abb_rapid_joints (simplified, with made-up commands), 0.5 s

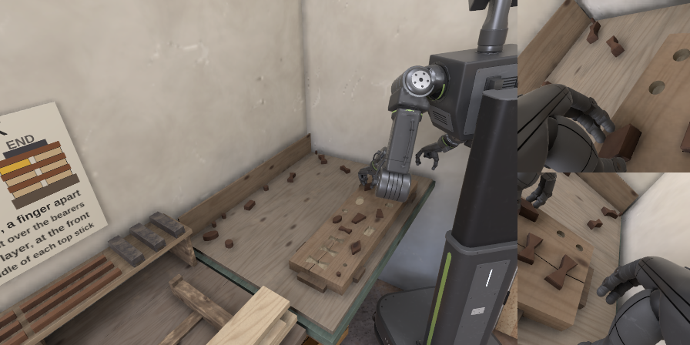R joints -26 11 -38 132 -14 -65 7, 268 -9 155, 4 2 -100, 86 50 5, 50, tips 13 8 104, 20 70 105, 5 71 106, -9 34 56, -18 33 50. L joints -33 21 -16 123 -23 -61 57, 299 227 82, 3 0 -100, -92 -40 -2, 25, tips 13 -19 104, 20 -58 105, 5 -55 105, -9 -36 47, -18 -35 43. Torso joints 905. Base. Camera -843 743 837, 88 -3 -47, -10 -99 -11
T_ROB_R: MoveAbsJ [-26.5,10.7,-38.5,131.9,-13.5,-65.1,7.0], v10, fine, tool0;
T_ROB_R: g_MoveTo 50.4;
T_ROB_R: Set_thumb [13.0,7.7,104.2];
T_ROB_R: Set_index [20.0,70.4,105.2];
T_ROB_R: Set_middle [5.0,71.0,105.5];
T_ROB_R: Set_ring [-8.6,34.0,55.7];
T_ROB_R: Set_little [-18.3,32.7,50.3];
T_ROB_L: MoveAbsJ [-33.1,21.1,-15.7,123.4,-23.1,-61.3,57.3], v10, fine, tool0;
T_ROB_L: g_MoveTo 25.0;
T_ROB_L: Set_thumb [12.7,-19.0,104.4];
T_ROB_L: Set_index [20.4,-58.1,105.3];
T_ROB_L: Set_middle [5.0,-55.2,104.7];
T_ROB_L: Set_ring [-8.9,-35.6,47.1];
T_ROB_L: Set_little [-18.4,-35.3,42.7];
Set_torso [904.7];
Set_base [0.0,0.0,0.0];

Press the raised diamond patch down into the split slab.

T_ROB_R: Set_thumb [12.7,8.2,104.6];
T_ROB_R: Set_index [20.0,70.6,105.2];
T_ROB_R: Set_middle [4.9,71.1,105.5];
T_ROB_R: Set_ring [-8.7,34.0,55.8];
T_ROB_R: Set_little [-18.1,32.7,50.4];
T_ROB_L: MoveAbsJ [-29.2,22.2,-14.4,123.2,-21.4,-62.3,55.9], v80, fine, tool0;
T_ROB_L: g_MoveTo 50.2;
T_ROB_L: Set_thumb [12.7,-7.7,104.4];
T_ROB_L: Set_index [20.4,-70.5,105.3];
T_ROB_L: Set_middle [5.0,-70.2,104.7];
T_ROB_L: Set_ring [-8.9,-34.6,53.4];
T_ROB_L: Set_little [-18.0,-33.8,47.8];
